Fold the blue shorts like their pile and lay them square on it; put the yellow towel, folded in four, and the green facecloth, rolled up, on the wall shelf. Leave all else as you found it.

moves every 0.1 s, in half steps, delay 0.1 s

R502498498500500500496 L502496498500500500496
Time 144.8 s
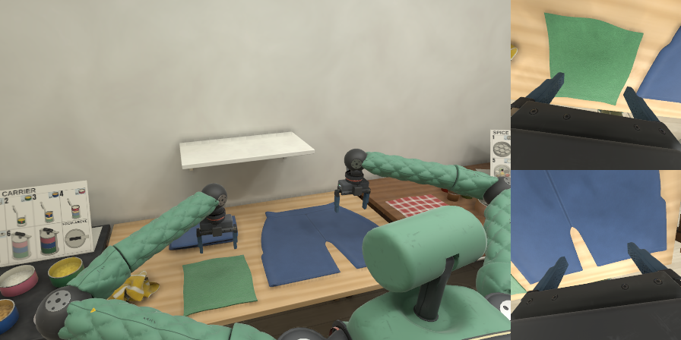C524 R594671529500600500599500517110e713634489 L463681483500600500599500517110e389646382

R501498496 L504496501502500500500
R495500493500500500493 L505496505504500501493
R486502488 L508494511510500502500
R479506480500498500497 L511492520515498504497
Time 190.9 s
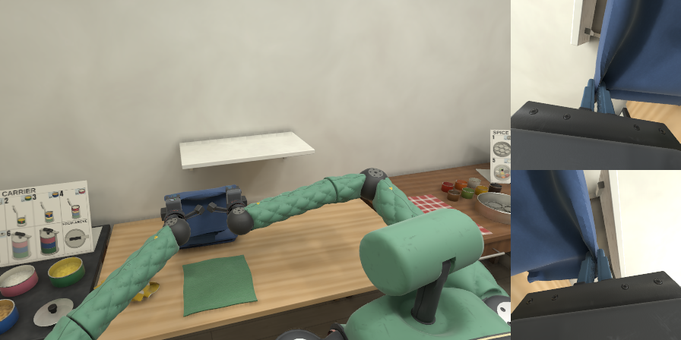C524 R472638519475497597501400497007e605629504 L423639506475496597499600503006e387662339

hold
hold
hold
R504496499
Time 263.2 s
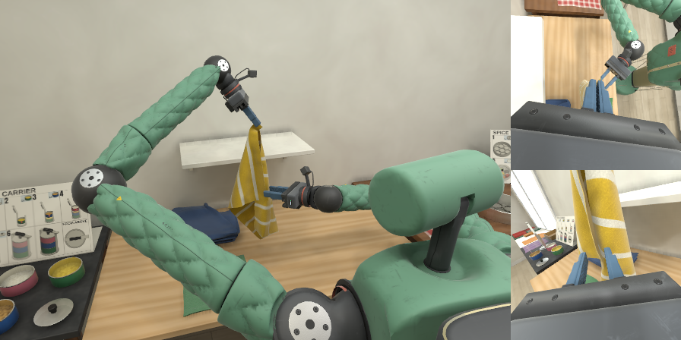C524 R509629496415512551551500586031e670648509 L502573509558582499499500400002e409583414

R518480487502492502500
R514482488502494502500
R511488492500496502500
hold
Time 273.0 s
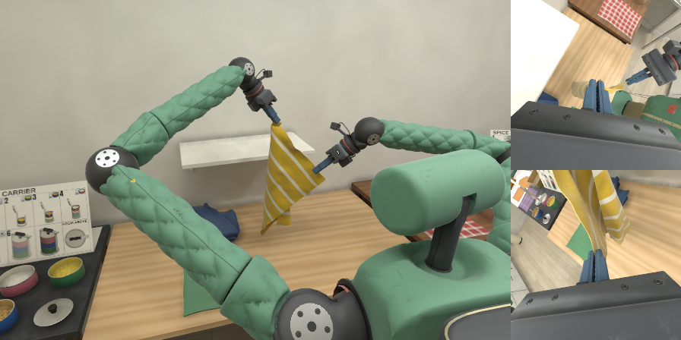C524 R551611495432571517550528582002e711600489 L521576525554581521552487416002e417573420

R550470482475506490500e521490483 L549506520492478497500e532478529
R550472482473508490500 L549508520492478497500e531482531
R545474483473510492500 L553512521495478495500e533486534
R541474486473510494500 L551514520495480495500e531488531
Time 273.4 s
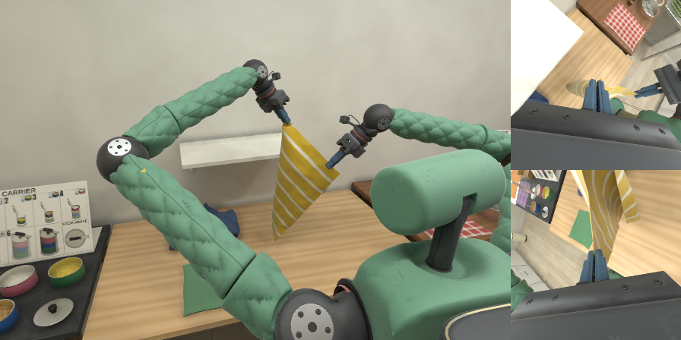C524 R561606492438578507557539573002e716597485 L531578530552581526564482426002e423568424

R534478489474510496500 L548516518495482495500e531490531
R532478487474512496500 L548516516495482495500e531490533
R532478487474514498500 L550518516497482495500e531490533
R532478489474514498500 L550518514497484495500e533490534
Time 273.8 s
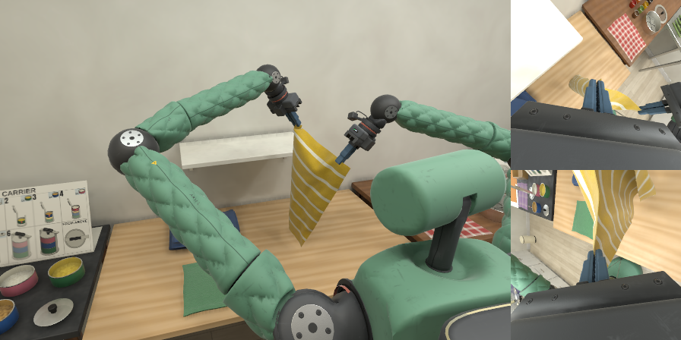C524 R567602490440580498563548561002e718597483 L540582534552581528572477434002e427566427

R530480489476514498500 L552522514496484497500e537490534
R530482491478514499500 L554522515496484497500e539490537
R532484493478514501500 L556522517497486495500e541490537
R535486495480514501500 L556522515497486495500
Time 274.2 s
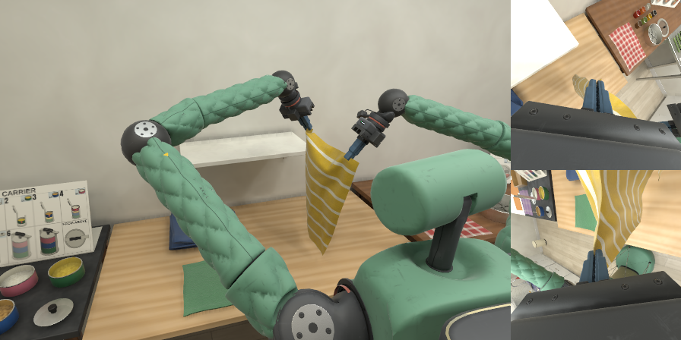C524 R574598489441580490569557546002e723597480 L551587538550580532578474443002e433562432

R537490498484512499500 L559522513498488498500
R538492500486510500500 L559518511498490498500
R540496502488510500500 L559516511498492498500e551490538
R541498507490508500500 L557516513498492498500e551490536
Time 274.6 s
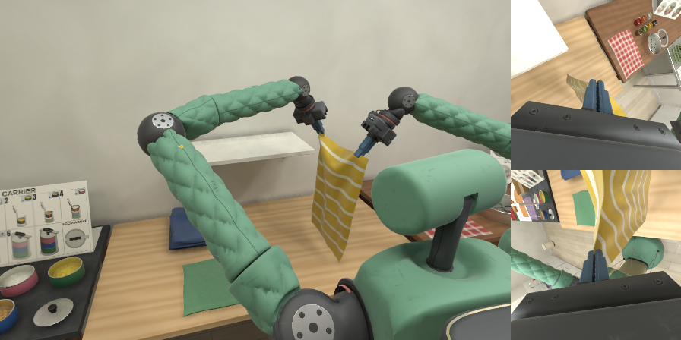C524 R583597490439578486572562531002e731600474 L565592542549580534582471451002e443558439

R543500507492506501500 L559516511500492498500e551492536
R545502507494506501500 L559518511500492498500e553496539
R549502508494508499500 L559516511500494498500e555496539
R550502506494506499500 L559514511500494498500e555496539
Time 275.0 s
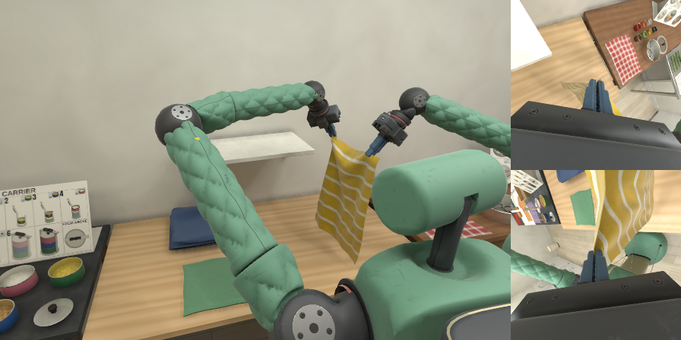C524 R592598492438577485573564525002e736603470 L576596545548580537584470455002e451555443

R551504508494506499500 L559514511e557498539
R549508508496504499500 L557514511502496498500
R547508509 L551512510
R540508506498502500500 L541508509
